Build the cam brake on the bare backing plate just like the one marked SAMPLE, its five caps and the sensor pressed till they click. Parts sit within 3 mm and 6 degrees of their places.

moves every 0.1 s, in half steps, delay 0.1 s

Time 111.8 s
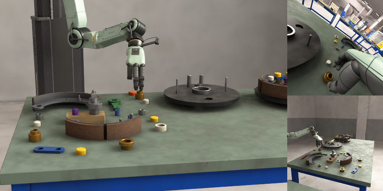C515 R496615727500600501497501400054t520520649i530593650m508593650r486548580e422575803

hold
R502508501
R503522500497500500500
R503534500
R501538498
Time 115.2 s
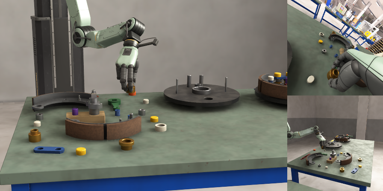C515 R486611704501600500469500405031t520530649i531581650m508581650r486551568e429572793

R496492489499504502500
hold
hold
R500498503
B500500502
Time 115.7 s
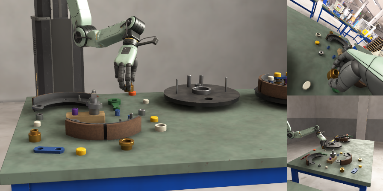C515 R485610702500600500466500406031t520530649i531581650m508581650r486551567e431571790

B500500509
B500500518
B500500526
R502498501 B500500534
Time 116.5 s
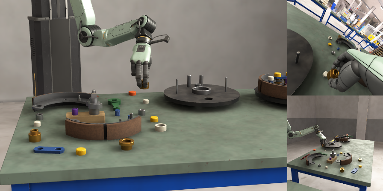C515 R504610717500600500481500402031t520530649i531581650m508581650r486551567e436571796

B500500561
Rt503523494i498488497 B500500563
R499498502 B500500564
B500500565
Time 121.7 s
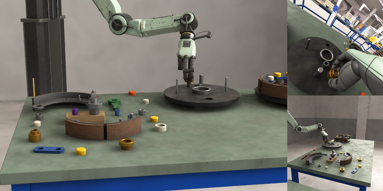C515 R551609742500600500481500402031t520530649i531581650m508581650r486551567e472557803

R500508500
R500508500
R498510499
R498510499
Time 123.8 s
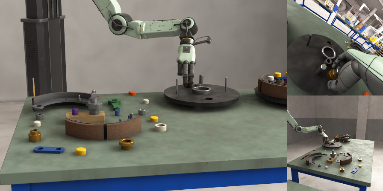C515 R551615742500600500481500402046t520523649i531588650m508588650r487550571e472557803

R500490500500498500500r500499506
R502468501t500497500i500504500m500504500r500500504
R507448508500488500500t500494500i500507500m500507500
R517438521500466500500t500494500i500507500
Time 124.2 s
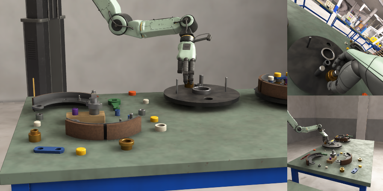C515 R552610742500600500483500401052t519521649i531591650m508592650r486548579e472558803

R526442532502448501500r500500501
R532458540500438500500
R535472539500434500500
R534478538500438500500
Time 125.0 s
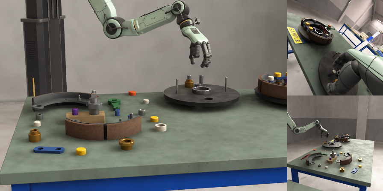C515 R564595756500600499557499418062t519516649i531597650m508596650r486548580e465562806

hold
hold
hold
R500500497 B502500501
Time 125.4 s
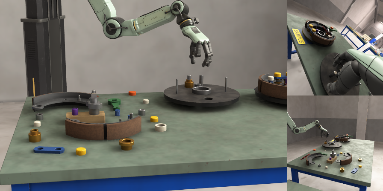C515 R564595756500600500560499420062t519516649i531597650m508596650r486548580e465562806

B508500501
B518500500
B528500500
B538500500
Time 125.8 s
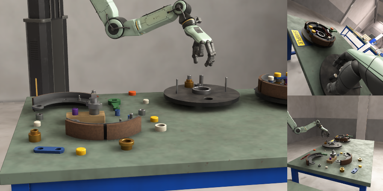C515 R569594754501600500560499420062t519516649i531597650m508596650r486548580e468562805

B546500500
B552500500
B555500500
B557500500
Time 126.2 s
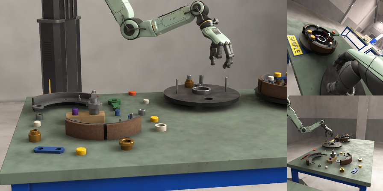C515 R589595748500600500560499420062t519516649i531597650m508596650r486548580e487562798

B557500500
B555500500
B551500500
B544500500
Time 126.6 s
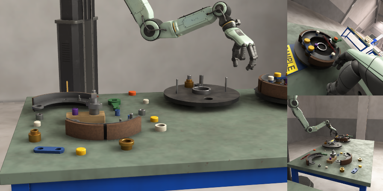C515 R613595739500600500560500420062t519516649i531597650m508596650r486548580e511562790

B535500500
B526500500
B516500500
B507500500
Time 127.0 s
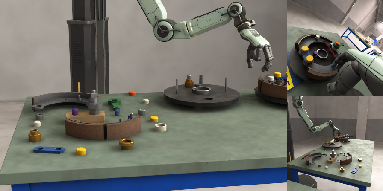C515 R627595735500600500560500420062t519516649i531597650m508596650r486548580e526562785

B501500497
B500500492
B502500485
B503500479
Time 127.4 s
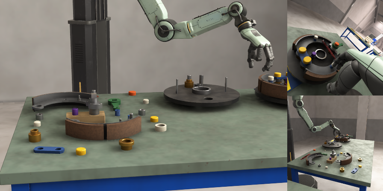C515 R626594732500600500558499419062t519516649i531597650m508596650r486548580e527562784

R502502497 B503500474
B504500469
B505500464
B505500459
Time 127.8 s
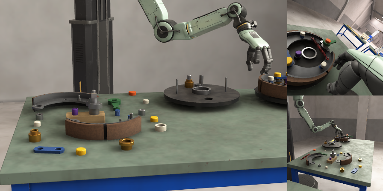C515 R620595717500600500551500414062t519516649i531597650m508596650r486548580e527562778

R500502497 B506500455
B507500450
R498500499502502501500 B507500446
B507500443
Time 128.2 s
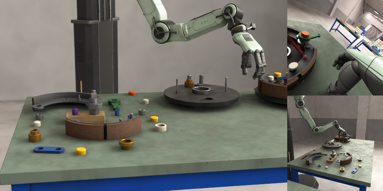C515 R608595694500600500538500408062t519516649i531597650m508596650r486548580e524562768

B508500440
B508499438
B509499435
B509499434
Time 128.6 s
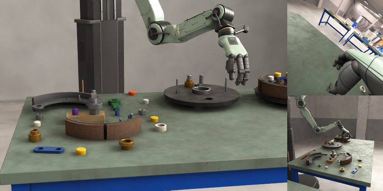C515 R587595667500600500519500402062t519516649i531597650m508596650r486548580e519562755

B509499433
B509499432
B509499431
B509499431
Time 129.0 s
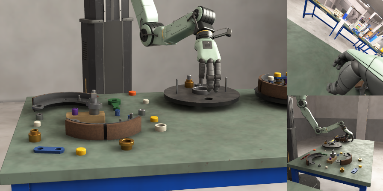C515 R558595642500600500498500400062t519516649i531597650m508596650r486548580e511562743

B509499433
B509499434
R500500500 B509499435
B508499437
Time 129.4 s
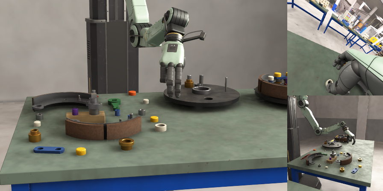C515 R525595624500600500478500403062t519516649i531597650m508596650r486548580e500562732

B508499440
B507499443
B507499446
B507499450
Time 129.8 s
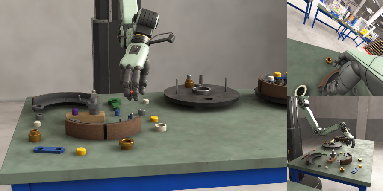C515 R493595614500600500460501408062t519516649i531597650m508596650r486548580e488562725

B506499454
B505500458
R502500501 B505500463
B504500468
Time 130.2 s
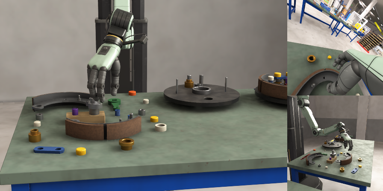C515 R468595610500600500448500415062t519516649i531597650m508596650r486548580e478562720

B503500473
B503500478
R502498501 B502500484
R503498500 B501500490
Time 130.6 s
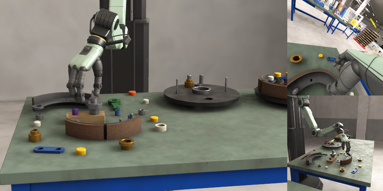C515 R454595609500600500441500419062t519516649i531597650m508596650r486548580e472562719

R503500500 B501500495
hold
hold
R514508488500496500500
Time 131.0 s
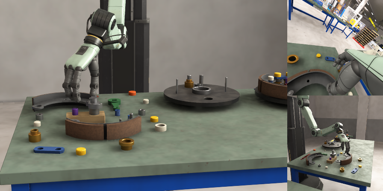C515 R452595609500600500440500420062t519516649i531597650m508596650r486548580e471562718

R531516476500490500500
R549524459500482500500
R564532446500478500500
R576536437497474500500
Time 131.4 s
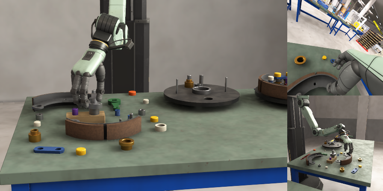C515 R460599602500600501448501414062t519516649i531597650m508596650r486548580e472560715

R581540433497472500500
R577538438498474499500
R572534442498476499500
R563534447497478500500
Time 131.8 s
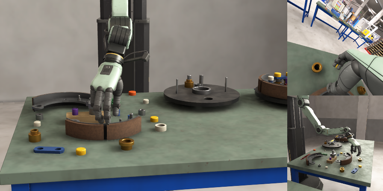C515 R477608588500600501467501406062t519516649i531597650m508596650r486548580e477553705

R551532456496482499500
R540530468497486498500
R526528479498490499500
R513522490
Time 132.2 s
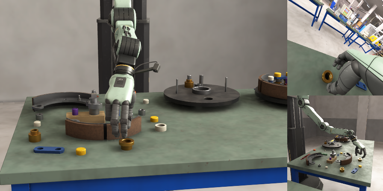C515 R488615579500600501479501402062t519516649i531597650m508596650r486548580e481543694

hold
R500502500
hold
hold
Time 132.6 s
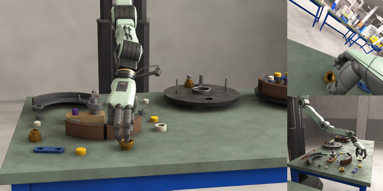C515 R489617579500600500480500402062t519516649i531597650m508596650r486548580e481540692

hold
hold
R498500499
hold
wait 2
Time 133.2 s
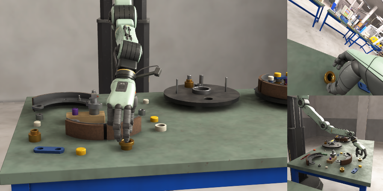C515 R488617578500600500480500402062t519516649i531597650m508596650r486548580e481540692

R500510503
R502520504
R502522504
R500520503498500499500
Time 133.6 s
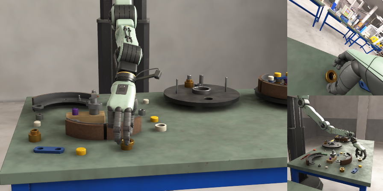C515 R489620579500600500480500402062t519516649i531597650m508596650r486548580e481540692

R499518502
R499514502
R500506500
hold
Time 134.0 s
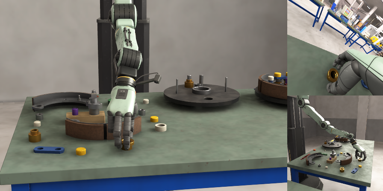C515 R489624579500600500480500402062t519516649i531597650m508596650r486548580e481539691

hold
R500500500
hold
Rt500503500i500498500m500498500
Rt500506500i500495500m500495500
Rt500506500
Rt500505500i500495500m500495500
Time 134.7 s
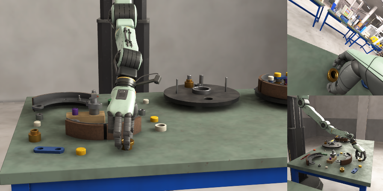C515 R489624579500600500480500402057t520518649i531595650m508594650r486548580e481538691

Rt500504500i500495500m500495500
Rt500504500i500494500m500495500
Rt500504500i500494500m500495500
Rt500500499i500494500m500495500
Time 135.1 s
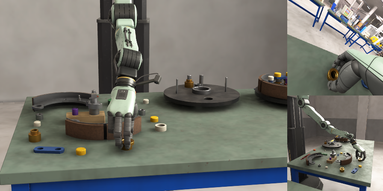C515 R489624579500600500480500402045t520524649i531588650m508588650r486548580e481538691

Rt500501500i500499500m500499500
Rt500509498i499497499m500497499r500500499
Rt501519497i499494499m500495498r500500496
Rt502523495i499490498m500492497
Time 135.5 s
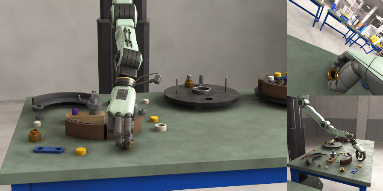C515 R489624579500600500480500402041t519525649i531585650m508585650r486548579e481538691

Rm500491497r500500496
R500496500t502521495i498488497m500489497r500500497
R502488501r500500497
R505480506r500501497
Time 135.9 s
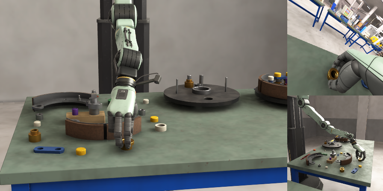C515 R489623579500600500480500402039t520527649i531585650m508585650r486548574e481539691

R512474517
R523476535r500501497
R534484551
R539488558r500501497
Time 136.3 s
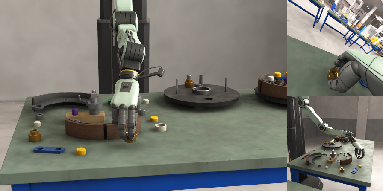C515 R492619585500600499480499402039t520526649i531585650m508585650r486550571e482546698

R546490568
R557492581
R562492593r500502499
R566490601
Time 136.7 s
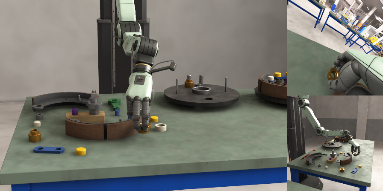C515 R504616601500600499480499402039t520526649i531585650m508585650r486550568e485558714

R570490603503498500500
R571490605
R571492605
R571492605
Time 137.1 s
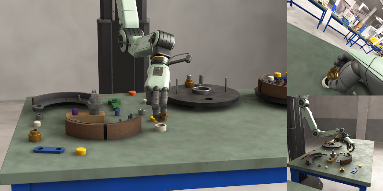C515 R519614624500600499480499402039t520526649i531585650m508585650r486552568e488567731

R571490605
R571490605
R571490605
R573490606
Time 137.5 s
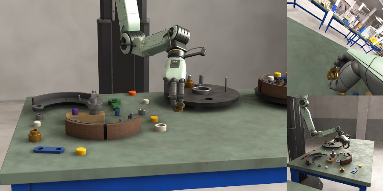C515 R535612646500600499480499402039t520526649i531585650m508585650r486552568e489572746

R571492605
R571492605502498501500
R571490605
R573490606
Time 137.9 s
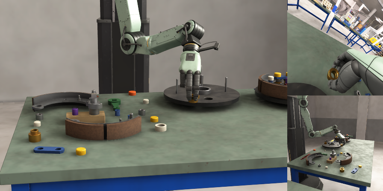C515 R551610669500600498481498402039t520526649i531585650m508585650r486552568e489574755

R569494598
R559500585
R543510563
R525520534
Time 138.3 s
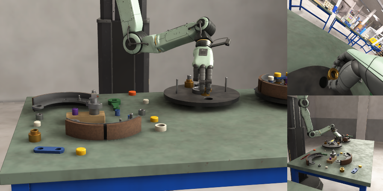C515 R564609689500600498481498402039t520526649i531585650m508585650r486552568e492574759

R512520514
R505510504
hold
hold
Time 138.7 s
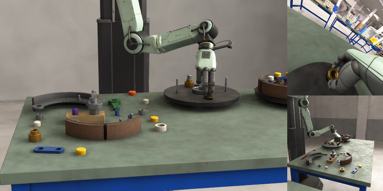C515 R567612692500600499481499402039t520526649i531585650m508585650r486552568e493574760

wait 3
R499502502501498498500
R499504502
R499506502
R500506500
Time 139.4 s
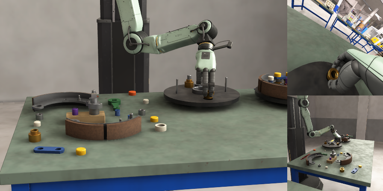C515 R567613693500600500482500402039t520526649i531585650m508585650r486552568e492574760

R500508500
R500508500
R500508500
R500508500
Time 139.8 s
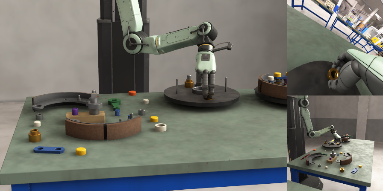C515 R567615693500600500482500402039t520526649i531585650m508585650r486552568e492574760

R500508500
R500508500
R500508500t501521495
R499510502
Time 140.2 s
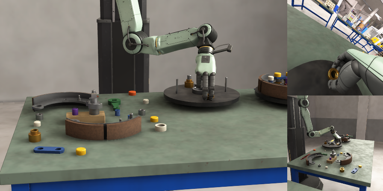C515 R567617693500600500482500402039t520526649i531584650m508585650r486552568e492574761

R499510502502500501500
R500500500
hold
hold
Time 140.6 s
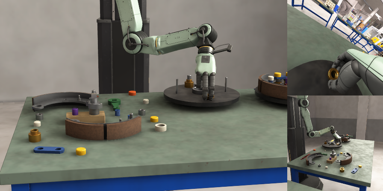C515 R567617693500600501482501402039t520526649i531585650m508585650r486552568e492574760

hold
hold
hold
Rt500511498i500495499m500495498
R500498500t501500500i500500501m500499500
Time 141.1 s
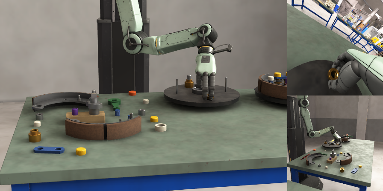C515 R567617693500600500482501402039t519526649i531584650m508585650r486552568e492574760

Rt500499500i500501500m500501500
R500498500
Rt499500500i500501500m500501500
Rt500499500i500501500m500501500
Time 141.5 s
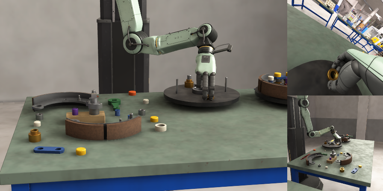C515 R567616693500600501482501402043t520524649i531586650m508586650r486552568e492574760

Rt500495500i500505500m500505500r500500501
Rt500494500i500507500m500507500r500498505
Rr500499506
Rt500498500r500499506
R500498500r500499506
